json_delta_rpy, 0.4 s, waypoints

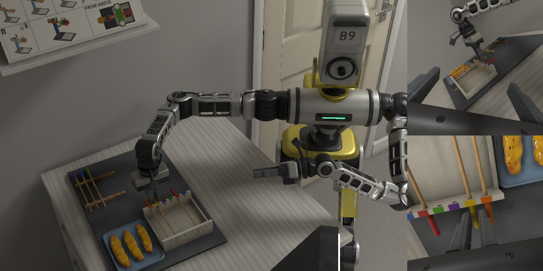R 347 -581 67, 0 0 -100, 55 -83 0, 13. L 316 -245 166, 10 -99 -12, -77 -1 -64, 110. Base. Camera 1477 -255 1258, -77 -10 -63, -10 99 -4

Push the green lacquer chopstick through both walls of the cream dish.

{"right": {"position": {"x": -39.1, "y": -59.2, "z": 24.7}, "rotation": {"roll": -4.9, "pitch": -3.2, "yaw": 0.1}}, "left": {"position": {"x": -0.1, "y": -0.1, "z": 0.3}}, "base": {"forward": 0.1, "left": 0.0, "turn_left": 0.0}}
